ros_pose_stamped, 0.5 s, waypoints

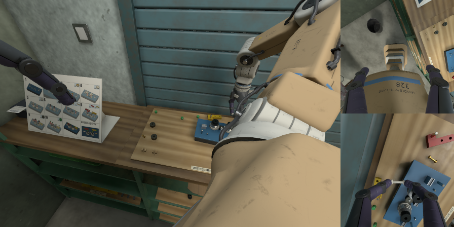R 116 -679 97, -5 -7 -100, -68 74 -1, 27, tips 0 -21 146, 0 23 146. L 280 -46 437, 0 0 -100, 0 -100 0, 126, tips 0 75 146, 0 -74 147. Base. Head -54 40. Camera 67 -73 543, 44 -62 -65, -81 -58 0
right_pose: {position: {x: 0.1159, y: -0.6785, z: 0.0971}, orientation: {x: 0.363, y: -0.931, z: 0.022, w: 0.038}}
right_gripper: {position: 0.0271}
right_thumb: {thumb_x: 0.0000, thumb_y: -0.0209, thumb_z: 0.1458}
right_index: {index_x: 0.0000, index_y: 0.0228, index_z: 0.1461}
left_pose: {position: {x: 0.2798, y: -0.0458, z: 0.4374}, orientation: {x: -1.000, y: 0.000, z: 0.001, w: 0.001}}
left_gripper: {position: 0.1261}
left_thumb: {thumb_x: 0.0000, thumb_y: 0.0746, thumb_z: 0.1460}
left_index: {index_x: 0.0000, index_y: -0.0740, index_z: 0.1466}
base: {forward: 0.0000, left: 0.0000, turn_left: 0.000}
head: {pan: -0.948, tilt: 0.700}

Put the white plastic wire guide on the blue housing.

right_pose: {position: {x: 0.0747, y: -0.6297, z: 0.1163}, orientation: {x: 0.726, y: -0.682, z: 0.065, w: 0.063}}
right_gripper: {position: 0.0127}
right_thumb: {thumb_x: 0.0000, thumb_y: -0.0128, thumb_z: 0.1434}
right_index: {index_x: 0.0000, index_y: 0.0101, index_z: 0.1427}
left_pose: {position: {x: 0.2798, y: -0.0459, z: 0.4374}, orientation: {x: -1.000, y: 0.000, z: 0.001, w: 0.001}}
base: {forward: -0.0001, left: 0.0000, turn_left: 0.000}
head: {pan: -0.947, tilt: 0.700}
